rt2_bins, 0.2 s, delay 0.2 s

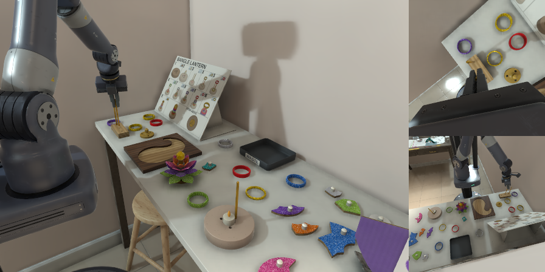R 338 394 930, 10 32 -94, 95 -31 0, 5. Base. Camera 127 -690 1286, 45 78 -44, 86 -50 0

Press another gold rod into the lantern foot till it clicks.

0 131 94 139 129 128 123 255 128 128 128
